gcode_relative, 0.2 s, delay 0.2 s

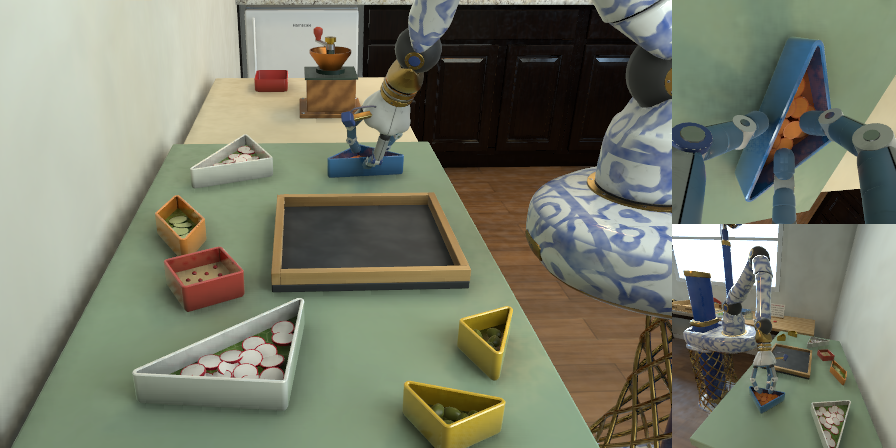R 424 -332 44, 26 -45 -86, -2 -89 46, 29, tips 0 -23 147, 20 11 146, -20 12 146. Base. Camera 553 842 459, -5 -90 -43, -100 6 1

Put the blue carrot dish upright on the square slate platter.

G91 G1 X0.1 Y0.0 Z-0.9 A0.0 B0.0 C0.0 S28.9
M100 (thumb) 0.0 1.2 -0.2
